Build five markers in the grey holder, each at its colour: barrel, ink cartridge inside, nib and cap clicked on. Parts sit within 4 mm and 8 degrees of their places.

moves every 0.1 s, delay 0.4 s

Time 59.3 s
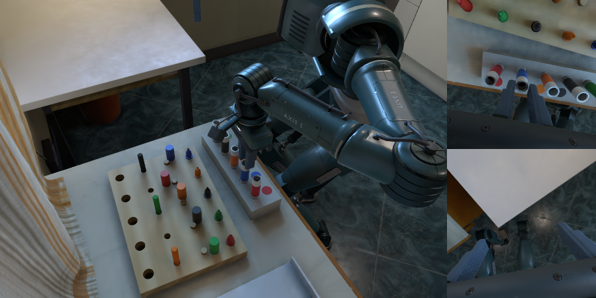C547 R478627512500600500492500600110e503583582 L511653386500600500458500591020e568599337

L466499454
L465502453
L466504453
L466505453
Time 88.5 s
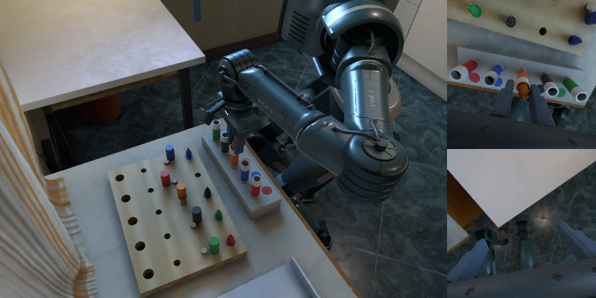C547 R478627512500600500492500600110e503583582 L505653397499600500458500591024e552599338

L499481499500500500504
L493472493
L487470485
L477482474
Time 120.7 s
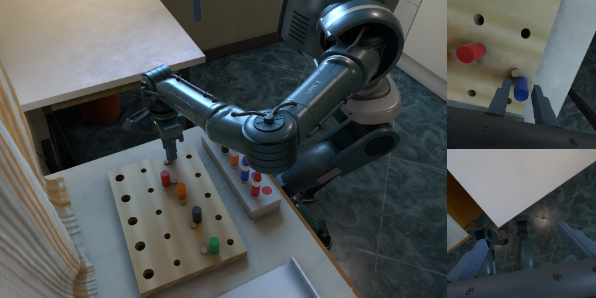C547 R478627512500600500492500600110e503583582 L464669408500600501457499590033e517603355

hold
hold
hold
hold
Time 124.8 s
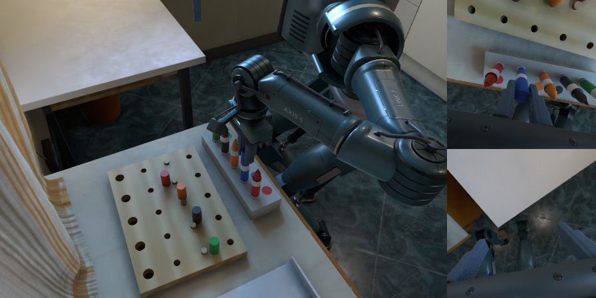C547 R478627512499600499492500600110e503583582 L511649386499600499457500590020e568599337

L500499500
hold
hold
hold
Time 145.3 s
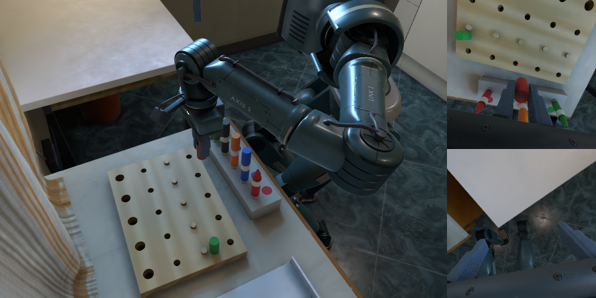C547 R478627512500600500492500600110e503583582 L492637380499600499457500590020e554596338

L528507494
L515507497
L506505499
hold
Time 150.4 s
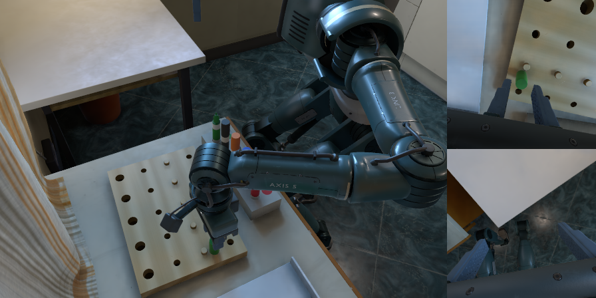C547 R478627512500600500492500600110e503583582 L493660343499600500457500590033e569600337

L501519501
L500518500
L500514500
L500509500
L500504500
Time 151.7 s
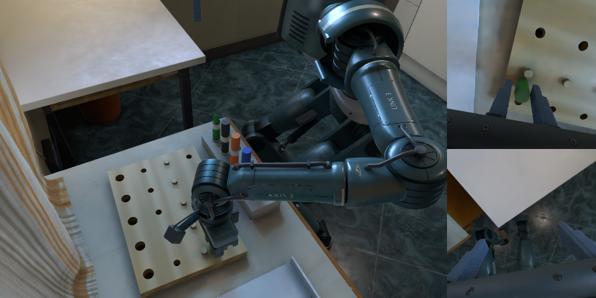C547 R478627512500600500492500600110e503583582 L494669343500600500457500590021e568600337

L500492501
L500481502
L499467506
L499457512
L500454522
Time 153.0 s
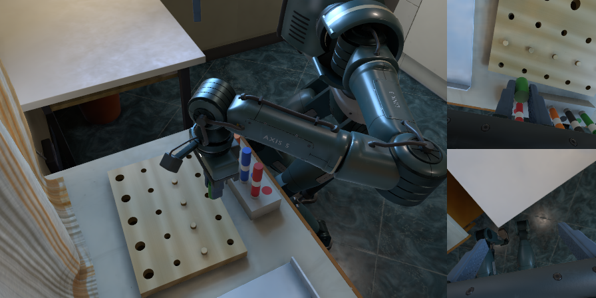C547 R478627512500600500492500600110e503583582 L494638364499600500457500590020e562598337

L500500556
L500502555
L500504553e458491518
L501507548e462492519
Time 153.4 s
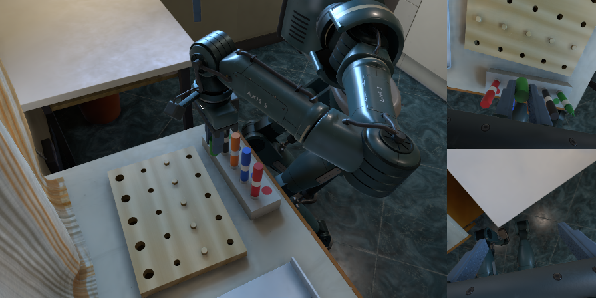C547 R478627512500600500492500600110e503583582 L494634387499600499457500590020e547594339

L501510540e468495518
L500511525
L500510513
L500506505
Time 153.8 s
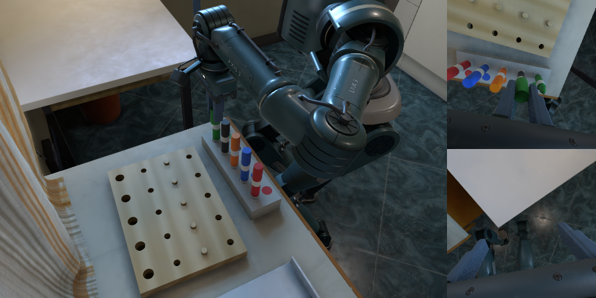C547 R478627512500600500492500600110e503583582 L494635410499600500457500590020e530590347

hold
hold
L500506500
L500513500
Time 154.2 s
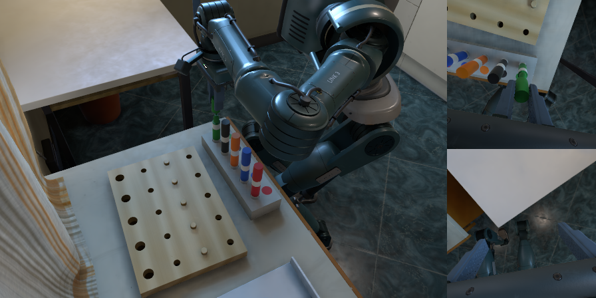C547 R478627512499600500492500600110e503583582 L494639420500600500457500590020e523590351

L500517500
L500516500
L500513500
L500511499
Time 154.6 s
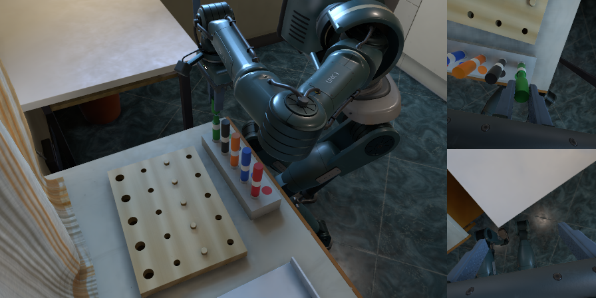C547 R478627512500600500492500600110e503583582 L494641420499600500457500590020e523592350

L500509500
L500508500
L501509500
L501511499
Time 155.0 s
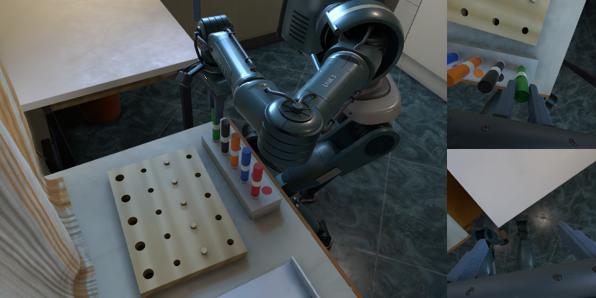C547 R478627512500600500492500600110e503583582 L494648420499600500457500590020e523594350

hold
hold
hold
L501505499
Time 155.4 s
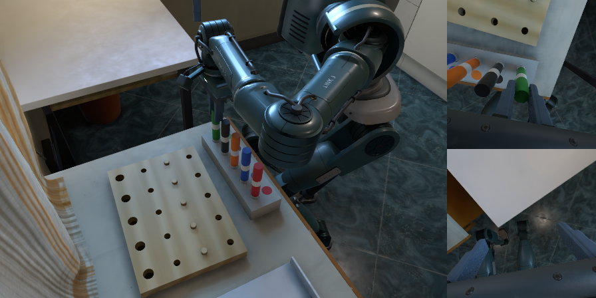C547 R478627512499600500492500600110e503583582 L494649420499600500457499590020e523595350

L501501500500500499510
L501501500500500499508
hold
hold
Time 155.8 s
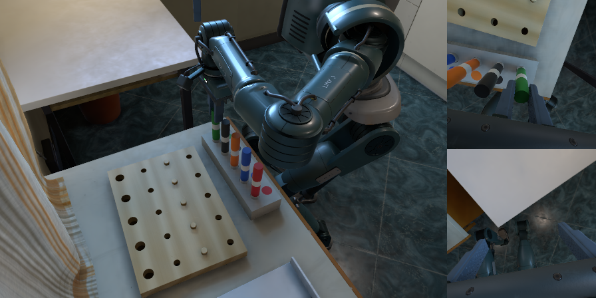C547 R478627512499600500492500600110e503583582 L494649420499600500457499590020e523595350

L500499500
hold
hold
hold
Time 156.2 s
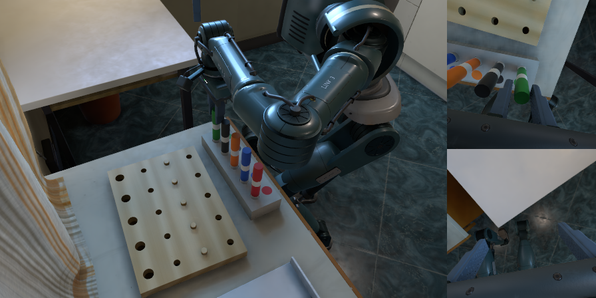C547 R478627512500600500492500600110e503583582 L494649420500600500457500590028e523595350

L500493500
L499484500500500500532
L499471500
L501463501e500481503
L504459502
L507460504
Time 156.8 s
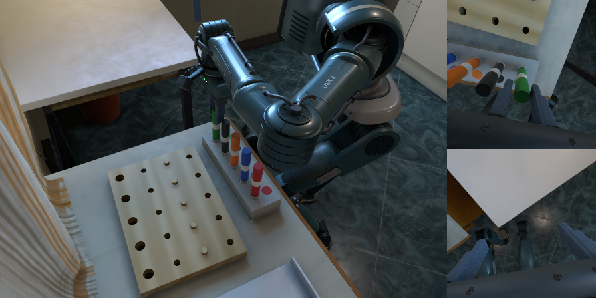C547 R478627512500600500492500600110e503583582 L494647420500600500457500590028e523594350

L514467507
L519475509
L517485508
L512493506
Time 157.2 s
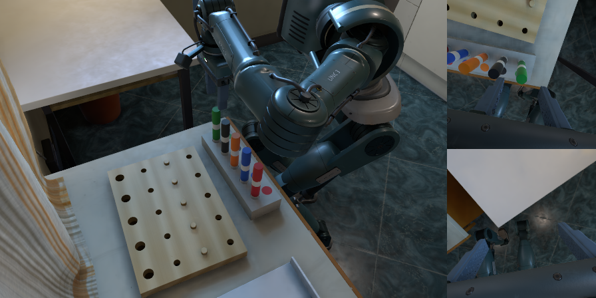C547 R478627512500600500492500600110e503583582 L495631420499600500457500590060e523586351

L506498503
hold
L500500500
hold
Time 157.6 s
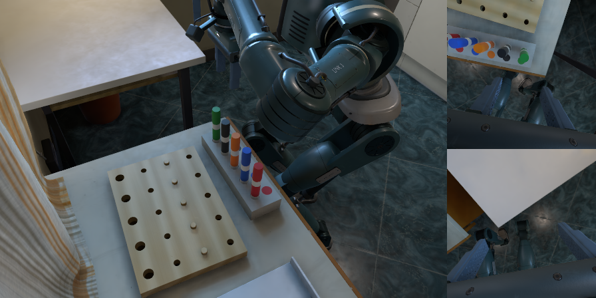C547 R478627512500600500492500600110e503583582 L502622424499600500457500590060e523582353

hold
hold
hold
hold
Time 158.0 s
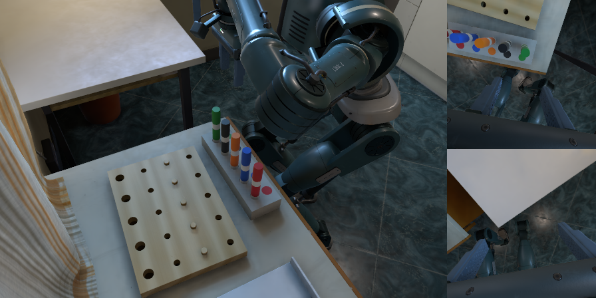C547 R478627512500600500492500600110e503583582 L503621424500600500457500590060e523581353

hold
hold
hold
hold
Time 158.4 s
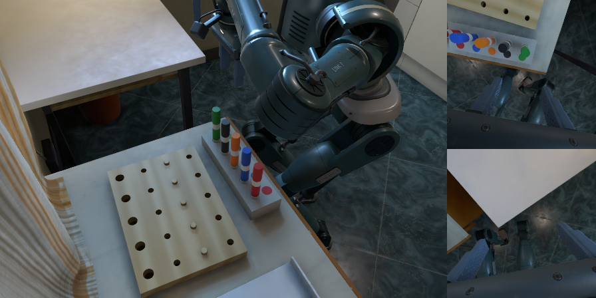C547 R478627512500600500492500600110e503583582 L503621424500600500457500590060e523581353

hold
hold
hold
hold
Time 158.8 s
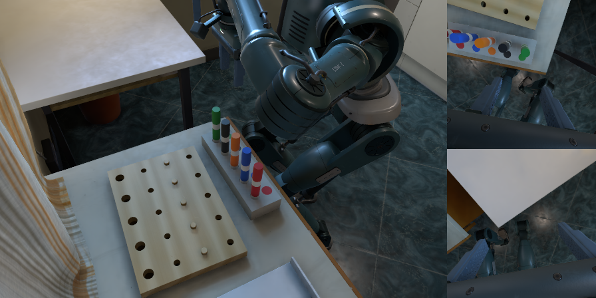C547 R478627512500600500492500600110e503583582 L503621424500600500457500590060e523581353

done
